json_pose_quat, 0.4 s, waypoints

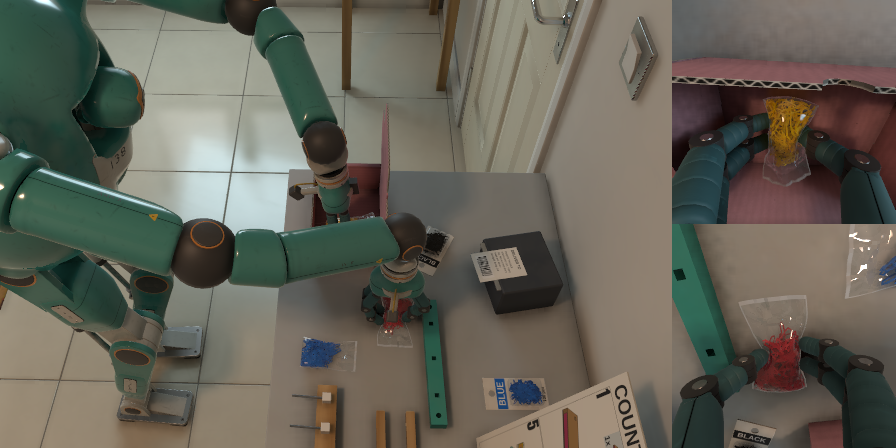R 623 -212 17, 0 -1 -100, -100 8 0, 30, tips 0 -25 145, 12 23 147, -12 23 147. L 532 -26 27, 15 1 -99, -1 100 1, 20, tips 0 19 145, 12 -19 146, -12 -19 146. Base. Camera 543 -802 1073, -2 60 -80, 100 3 0
{"right": {"position": [0.623, -0.212, 0.017], "rotation": [0.003, 0.676, -0.737, 0.005], "gripper": 0.030, "thumb": [0.000, -0.025, 0.145], "index": [0.012, 0.023, 0.147], "middle": [-0.012, 0.023, 0.147]}, "left": {"position": [0.532, -0.026, 0.027], "rotation": [0.075, -0.004, 0.997, 0.004], "gripper": 0.020, "thumb": [0.000, 0.019, 0.145], "index": [0.012, -0.019, 0.146], "middle": [-0.012, -0.019, 0.146]}, "base": [0.000, 0.000, 0.000]}

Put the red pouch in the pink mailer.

{"right": {"position": [0.623, -0.212, 0.014], "rotation": [0.004, 0.676, -0.736, 0.004], "gripper": 0.004, "thumb": [0.000, -0.014, 0.143], "index": [0.012, 0.014, 0.145], "middle": [-0.012, 0.014, 0.145]}, "left": {"position": [0.532, -0.026, 0.022], "rotation": [0.076, -0.004, 0.997, 0.004], "gripper": 0.048, "thumb": [0.000, 0.033, 0.145], "index": [0.012, -0.032, 0.147], "middle": [-0.012, -0.031, 0.147]}}
